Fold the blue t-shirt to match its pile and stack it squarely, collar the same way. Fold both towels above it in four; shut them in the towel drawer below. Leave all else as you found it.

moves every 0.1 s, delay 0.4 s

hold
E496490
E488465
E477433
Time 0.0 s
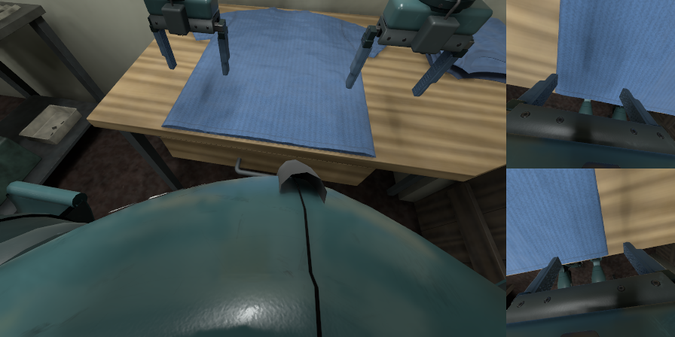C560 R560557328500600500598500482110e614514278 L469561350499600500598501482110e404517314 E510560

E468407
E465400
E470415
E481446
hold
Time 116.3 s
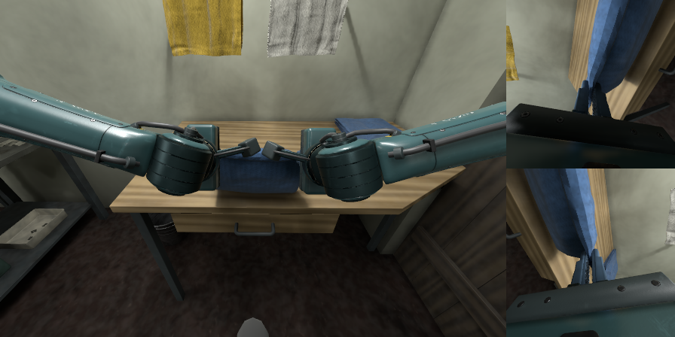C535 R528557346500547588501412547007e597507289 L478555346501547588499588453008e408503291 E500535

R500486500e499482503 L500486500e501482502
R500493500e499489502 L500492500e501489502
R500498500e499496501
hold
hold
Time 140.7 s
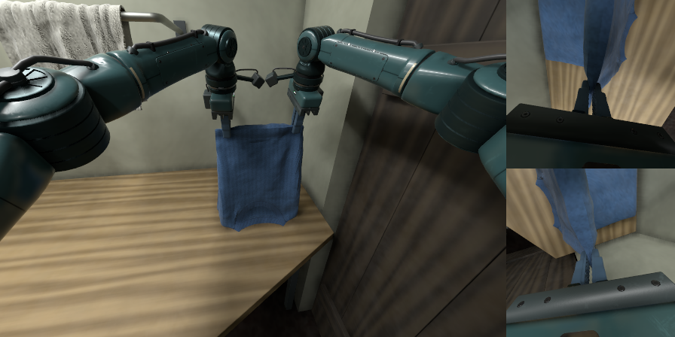C530 R531545386496595530485469594006e570512307 L482544378499595530502531405007e446513299 E495530

R497517516506500501500 L497517515507500500500
R497517516507500501500 L497518516507500500500
R497517517507500502500 L497518517507501500500
R498517517507500502500 L498517516507501500500
R498517516506500501500e499508502 L497518515506500500500
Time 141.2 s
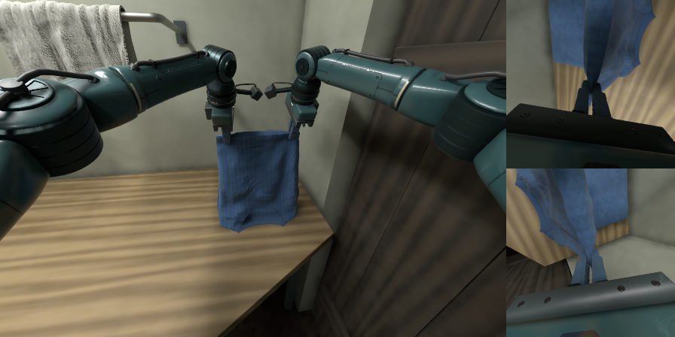C530 R530553393494592540486460591006e572516308 L481551385499592540502540408007e443515300 E495530

R498518515506500501500e499507502 L497518515506500500500
R497519514506500501500 L498519514506500500500
R497519514507500501500 L498519514506500500500
R497518514507500501500 L498519514506500500500
R498518515506500501500 L497518515507500500500
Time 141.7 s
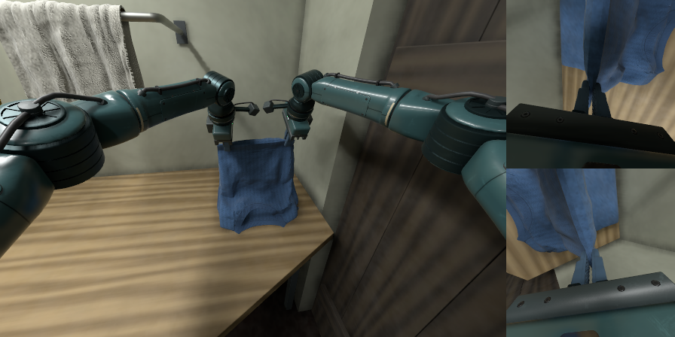C530 R529562402492586550486450585006e572521310 L479561393499586550501550414007e440520302 E495530

R498518515506500501500 L497519515507500500500
R497517514506500501500 L497518513506500500500e503509503
R498511508504500501500 L499511508
R500504503
hold
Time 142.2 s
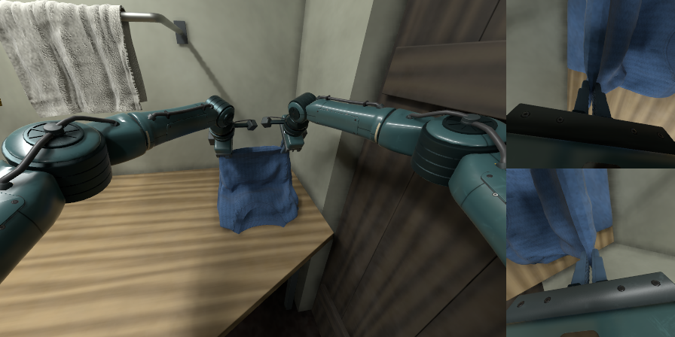C530 R528572409490580559487441579006e571527312 L478571401500580560501560420007e440527304 E495530

hold
hold
hold
R500499500
hold
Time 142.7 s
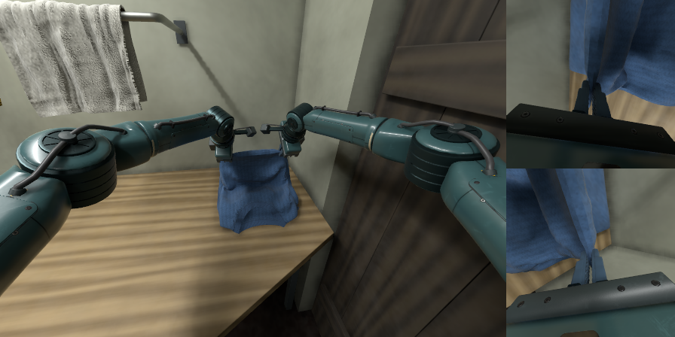C530 R527576412490578562488437577006e570530313 L478575404500578563501563422007e441530304 E495530

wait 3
B506501500
B520501500
B536502501
B548503501
B552503501
B548503501
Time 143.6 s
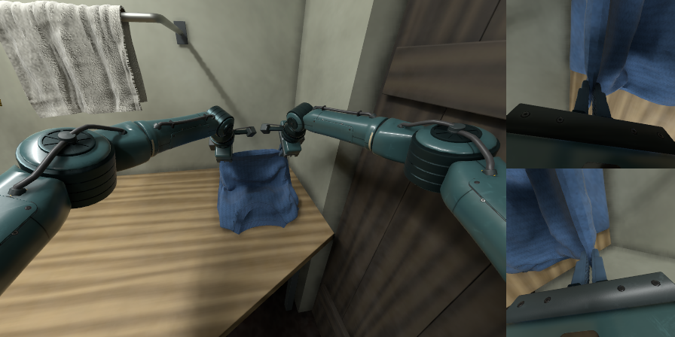C530 R527575412490577562488437576006e570530313 L478574404500578563501563422007e441530304 E495530

B537502501
B520501501
hold
hold
hold
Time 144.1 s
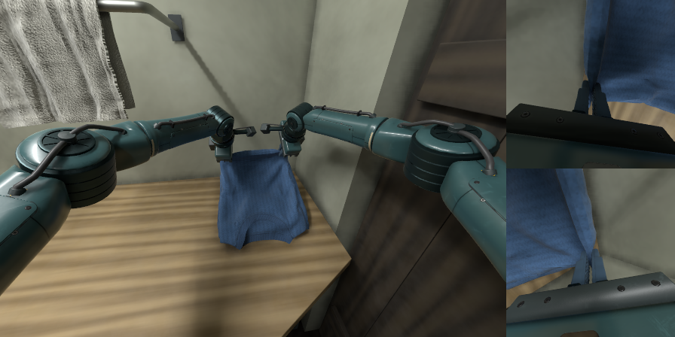C530 R527576412490578562488437577006e570530310 L478575404500578563501563422007e441529302 E495530

hold
hold
hold
hold
hold
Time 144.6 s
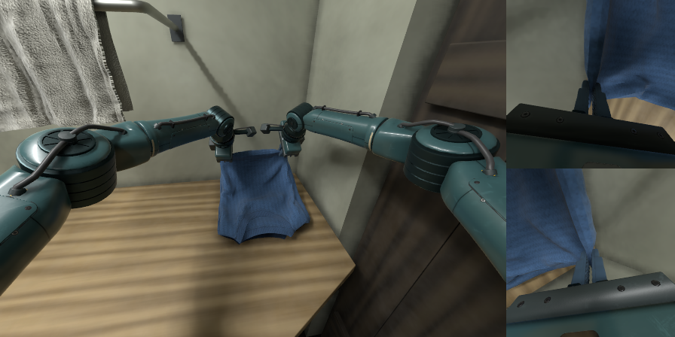C530 R527575412490578562488437577006e570530313 L478575404500578563501563422007e441529304 E495530

L500500500
hold
R500501502501500500500 L500501502501500500500
R499505506503500500500 L499505506503501500500
R498509509505500501500 L498509510505502500500
R497510511506500501500 L497511512506502500500
R497510512506500501500 L497509512506502501500
R497510511505501501500 L498510511505502501500
R498509511506501501500 L498509512506502500500
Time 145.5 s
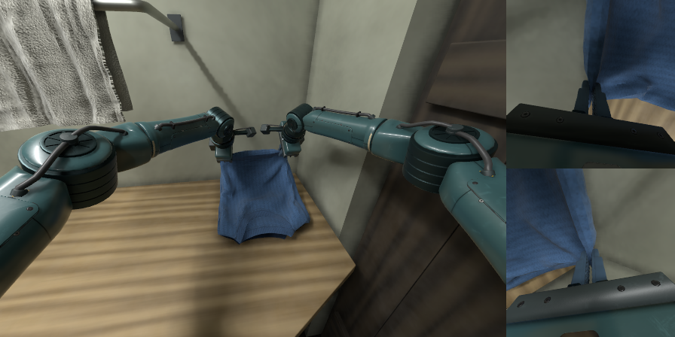C530 R527576413490577563488436576006e569531313 L478575405500577564501564423007e441530304 E495530

R498509511506500501500 L498510512506501500500
R498508510505500501500 L499508510505501500500
L500505505
R500501502
hold
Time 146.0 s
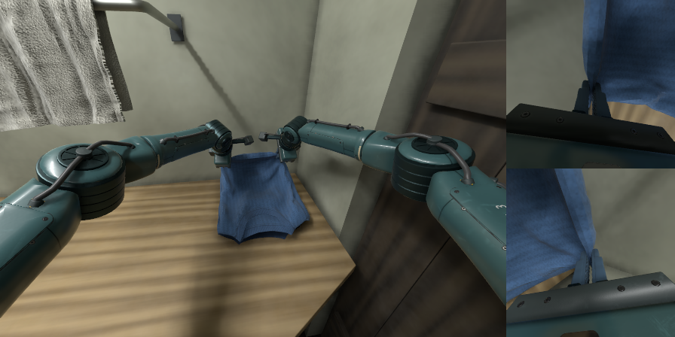C530 R526582419489570571489429569006e566536314 L476581411502570571498571430007e442536305 E495530

L500499500
hold
R500503500e500502500 L500503500e501503500
R500511500e500510500 L500511500e501510500
R500520500e500519500 L500520500e500519500
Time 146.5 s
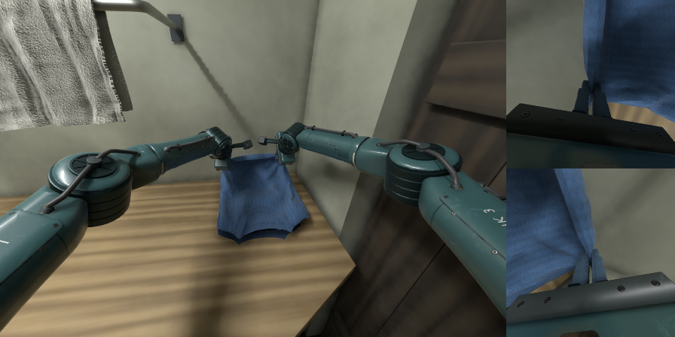C530 R525584421489567573490426566006e565538315 L476583414503567574497574433007e443539305 E495530

R500525500e500524500 L500524501e500524500
R501526500e500525500 L500526500e500526500
R500523500e500524500 L500523500e500524500
R500518500e500519500 L500518500e499519500
R500509500e501512500 L500509500
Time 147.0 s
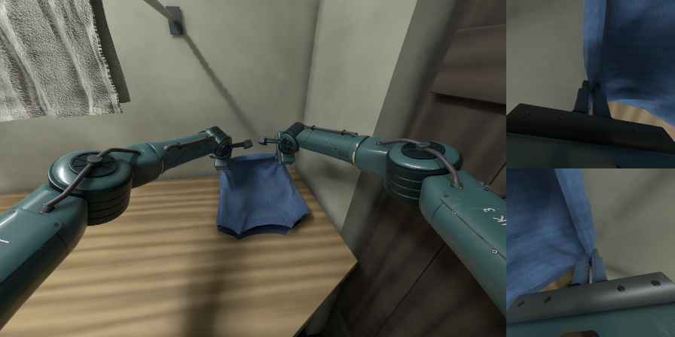C530 R525584421489567573490426566006e564536314 L476583414503567574497574433007e443537305 E495530

Re501504500
hold
hold
hold
hold
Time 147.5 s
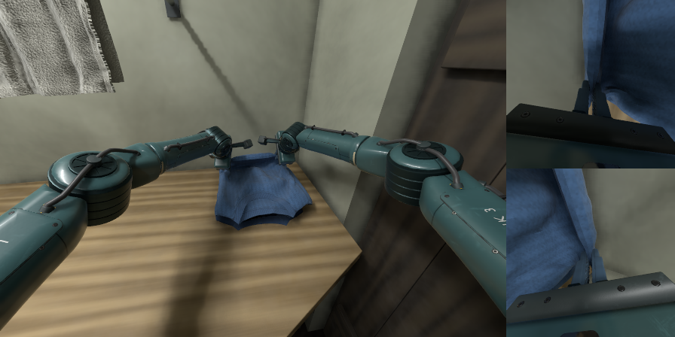C530 R525583421489567573490426566006e565538314 L476582414503567574497574433007e443538305 E495530

R499502504502500500500 L499502504502501500500
R499505508503500500500 L499505509503501500500
R499507511504500500500 L498507511503501500500
R498506510504500501500 L499506509503502500500
R499503506 L499503506
hold
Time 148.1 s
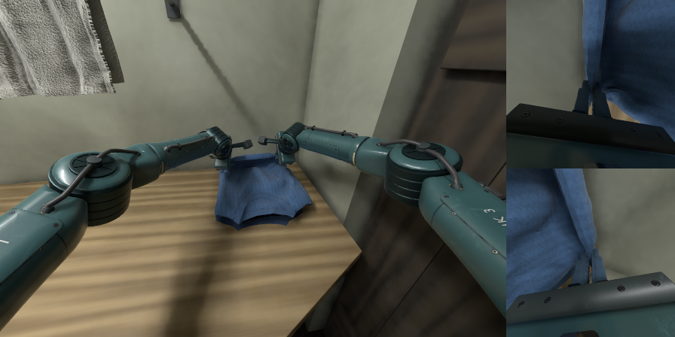C530 R525584422489566574490425566006e564539315 L476583414503566575497575434007e443539305 E495530

L500500500501500500500
hold
hold
hold
hold
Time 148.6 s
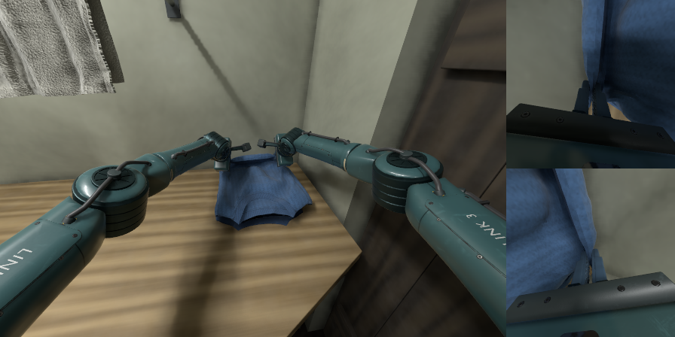C530 R525586426488563577490422562006e560542315 L476585418505563577496577437007e448544305 E495530

hold
R500500501500500500510
R500499502 L500499502
R499498503501500500504 L500498503501500500507
R500497503502500500500 L500498503502500500500
R500497503502500500507 L499498503502499500514
R499497503502500500500 L499497503502499500500
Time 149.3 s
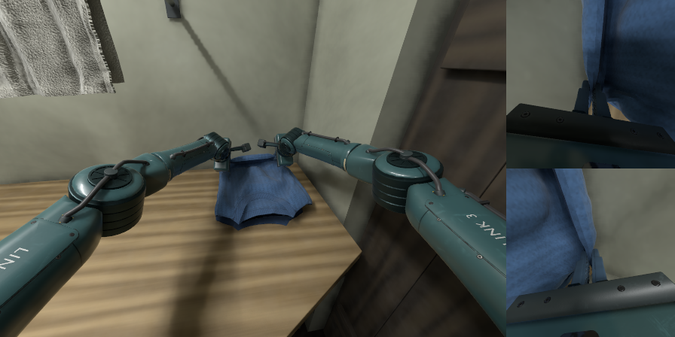C530 R525586426488563577490422562011e560542315 L475585418505563578496578437007e447543305 E495530

R499497503502500501510 L500497503502500500520
R499497503502500501500 L500497503502501500500
R499497504503500500506 L500497504503501500521
R499496505503500500500 L500497504503501500500
R499496505503500501505 L499496505503500499509
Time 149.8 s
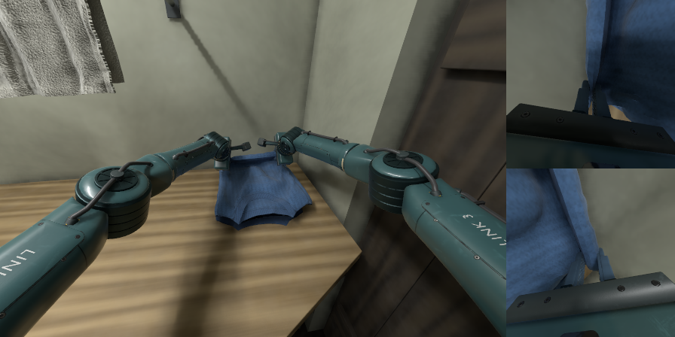C530 R525585427488561578490421560022e559542315 L475584419504561579497579439007e449544305 E495530

R499496504503500501500 L499496505503500499500
R499497504503500501500 L500497504503501500500
R500497503502500500500
L499499501501500500500
hold
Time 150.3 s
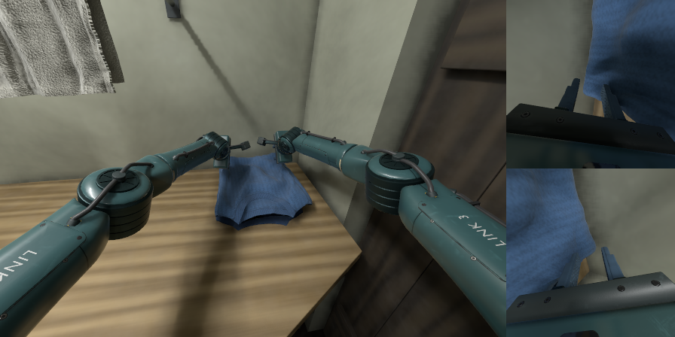C530 R524583429488557581491418556039e558543315 L475582422505557582496582443040e449545305 E495530

L500499500
hold
hold
hold
hold
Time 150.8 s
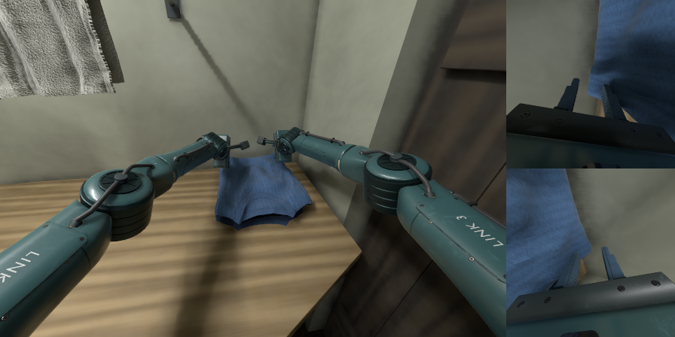C530 R524582430487555583491416554039e557543315 L475581423506555584496584446040e450545305 E495530

R500499500 L500499500
R500495500e501493500 L500495500e500494500
R500489500e501486500 L500489500e500488500
R500482500e500481500 L500482500e500482500
R500479500e501480500 L500479500e499480500
R500476500e501478500 L500475500e498478500
R500476500e501478500 L500476500e499477500
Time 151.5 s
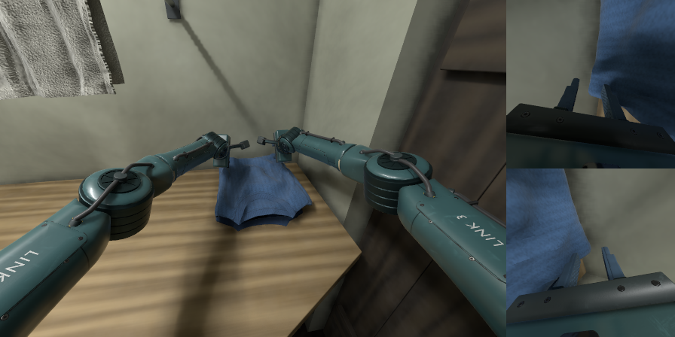C530 R524582430487555583491416554039e557544315 L475581423506555584496584446040e449546305 E495530

R500478500e501478500 L500478500e500478500
R500480500e501479500 L500480500e500479500
R500478500e501477500 L500479500e500477500
R500477500e500476500 L500477500e500477500
R500477500e500477500 L501477500e500477500
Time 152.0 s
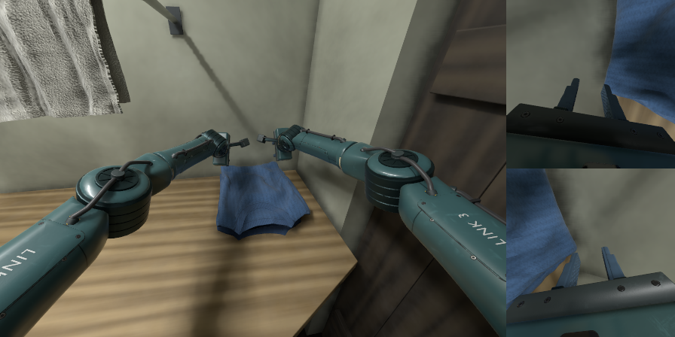C530 R524580430487555583491416554039e557543315 L475579423506554584496584446040e449545305 E495530

R500480500e500480500 L500480500e500479500
R500481500e501481500 L500481500e500481500
R500481500e501480500 L500480500e500480500
R500478500e500478500 L500478500e500478500
R500478500e500478500 L500479500e500478500
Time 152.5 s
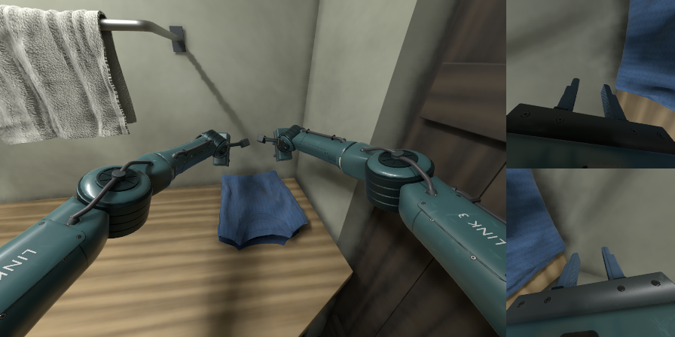C530 R524580430487555583491416554039e557543315 L475579423506555584496584446040e449545305 E495530

R500479500e500479500 L500479500e500479500
R500480500e500480500 L500479500e499480500
R500482500e500482500 L500481500e500482500
R500483500e500482500 L500483500e500483500
R500483500e500482500 L500484500e500482500
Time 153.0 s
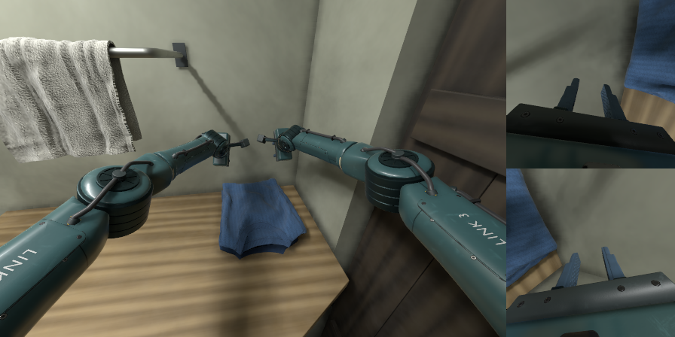C530 R524580430487555583491416554039e557543315 L475579423506555584496584446040e449545305 E495530

R500485500e500483500 L500486500e501483500
R500491500e499487500 L500490500e502488500
hold
hold
hold
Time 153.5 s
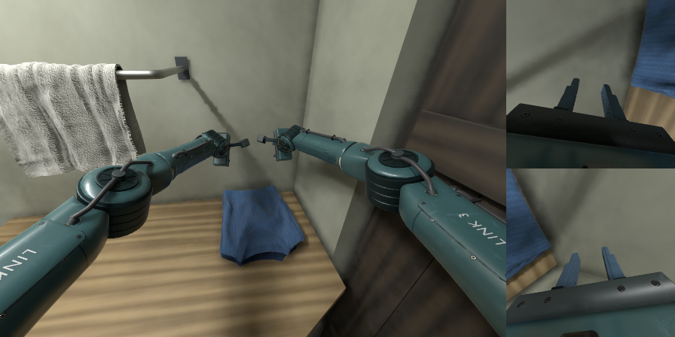C530 R524580430487555583491416554039e557543315 L475580423506555584496584446040e449545305 E495530

R500498500
R500498500
L500500500
R500504500 L500504500
R500511500e501511500 L500511500e500511500
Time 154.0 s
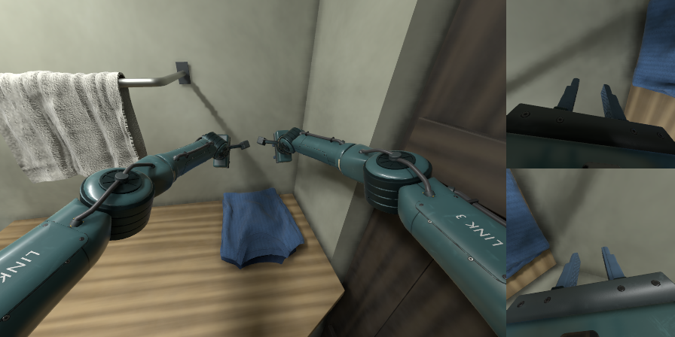C530 R524582430487555583491416554039e557542315 L475581423506555584496584446040e450545305 E495530

R500519500e501520500 L500519500e500519500
R500526501e500524500 L500525500e500523500
R500523501e500521500 L500522501e501521500
R499521500e500521500 L500522500e501522500
R499521500e501522500 L500521500e500523500
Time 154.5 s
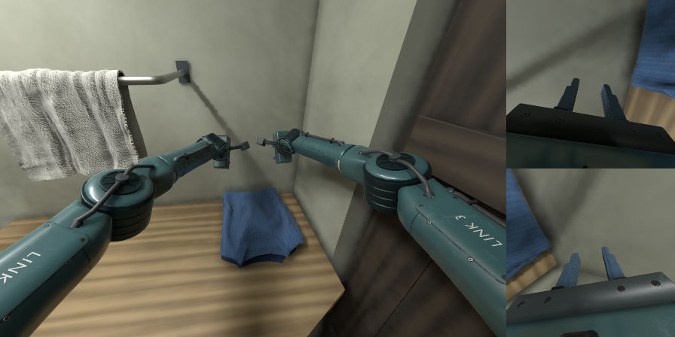C530 R524583430487555583491416554039e557542315 L475582423506555584496584446040e450544305 E495530

R500523500e501523500 L500523500e500523500
R500523500e501522500 L500523500e500523500
R500522500e501522500 L500522500e500522500
R500520500e501520500 L500520500e500520500
R500520500e501520500 L500519500e499520500
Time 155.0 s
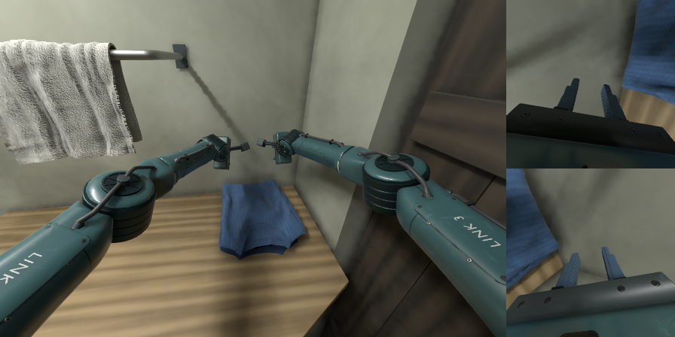C530 R524584430487555583491416554039e557542315 L475583423506555584496584446040e450545305 E495530

R500516500e502519500 L501516500e498519500
R500510500e501513500 L499510500e498511501
Le498504500
hold
R500500500
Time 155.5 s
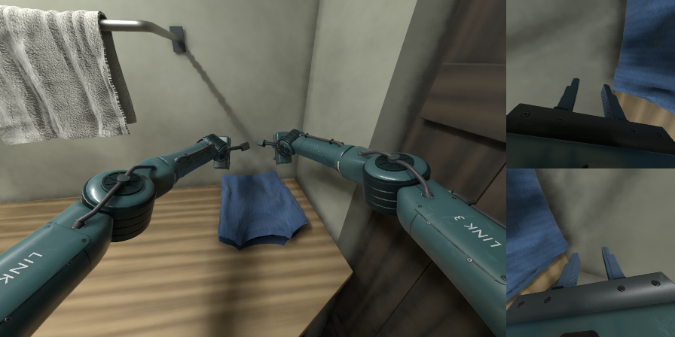C530 R524583430487555583491416554039e557542315 L475582422506555584496584446040e450544305 E495530

hold
hold
B499501500
B498503500
B496507501
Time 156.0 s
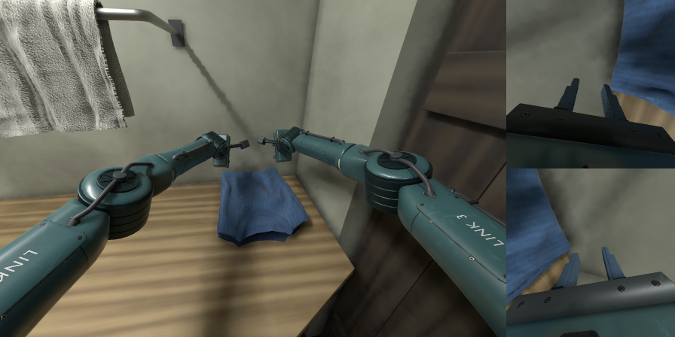C530 R524582430487555583491416554039e557543315 L475581423506555584496584446040e449545305 E495530

L500500500 B493512502
B491516502
B489520502
B487523503
B485526504
B483529504
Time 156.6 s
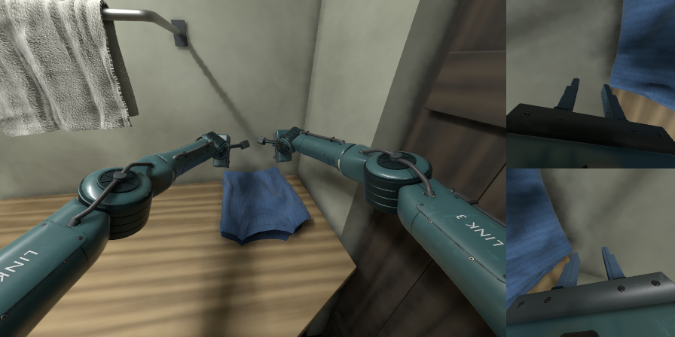C530 R524582430487555583491416554039e557543315 L475581422506555584496584446040e449545305 E495530

B482532504
B481535504
B480536504
B479538505
B478538505
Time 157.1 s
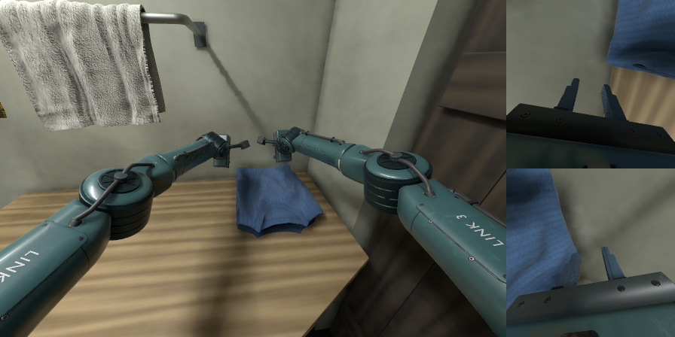C530 R524582430487555583491416554039e557543315 L475581423506555584496584446040e449545305 E495530

B477539505
B477539505
B478539505
B479538505
B479537505
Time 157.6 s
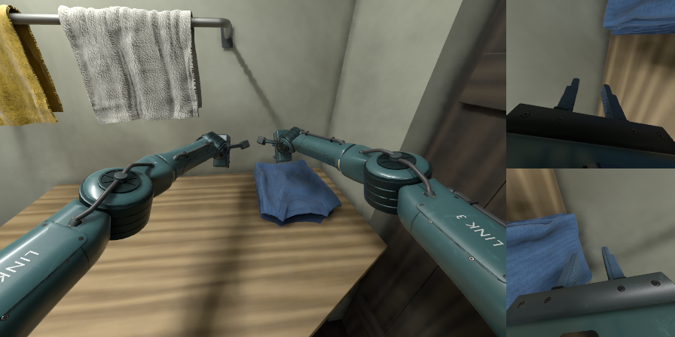C530 R524582430487555583491416554039e557543315 L475581423506555584496584446040e449545305 E495530

B480536505
B481534504
B483531504
B484528503
B486525503
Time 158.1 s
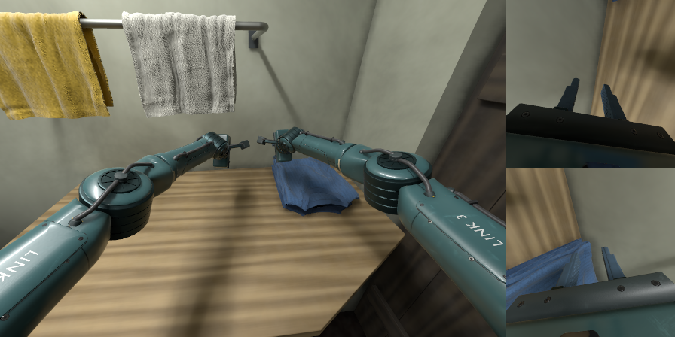C530 R524582430487555583491416554039e557543315 L475581423506555584496584446040e449545305 E495530

B488521503
B490517503
B492514502
B495510501
B497506500
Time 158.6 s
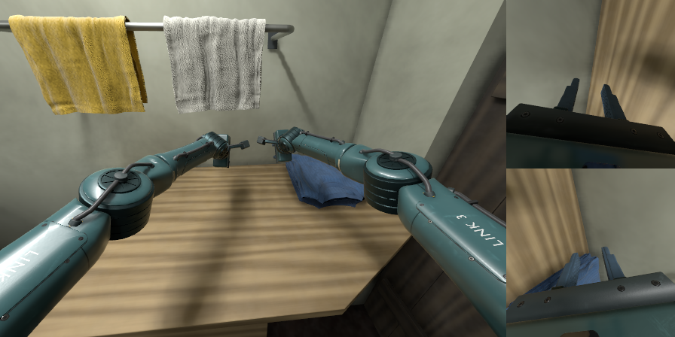C530 R524582430487555583491416554039e557543315 L475581423506554584496584446040e449545305 E495530

hold
hold
hold
hold
hold
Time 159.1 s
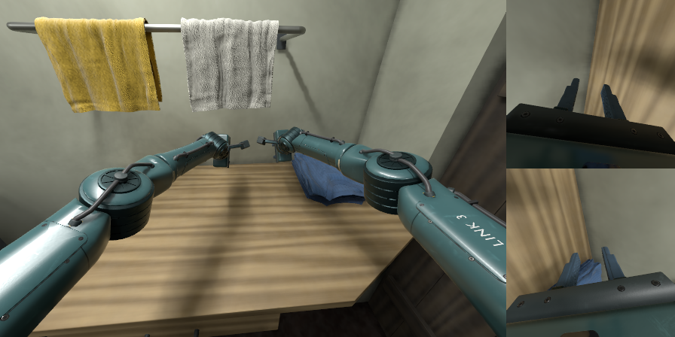C530 R524582430487555583491416554039e557543315 L475581423506554584496584446040e450545305 E495530

E502495
E509478
E517458
E521449
E517460
hold
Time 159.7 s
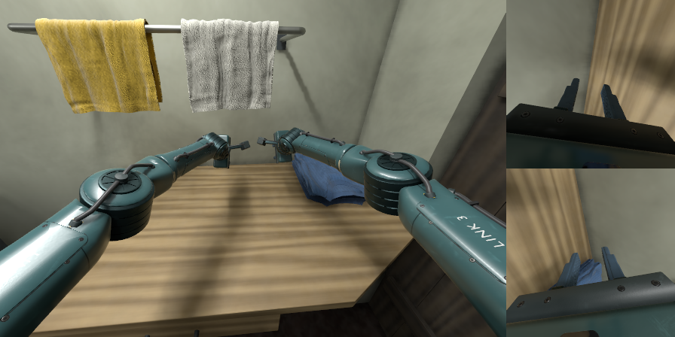C529 R525582430488555583492416554039e557543315 L476581423506555584496584446040e450545305 E495529

hold
hold
hold
hold
hold
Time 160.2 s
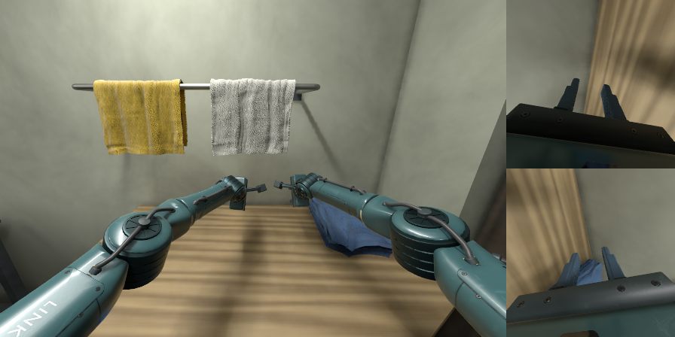C518 R541586426495555583496416555039e564547309 L492585423513555583492584446040e456550308 E500518

R497497495504501500500 L497494498505499500500
R495495490508501500500 L491493493508498500500
R493495486509501500503e525490495 L487494488509497499503
R491494484511501501500e524499496 L486495486511497498500
R489492481514502501500e524503494 L485493484514496498500e464489498
R487490479516502501500 L483490482516496498500
R486488478516501501503 L484487482517496498500
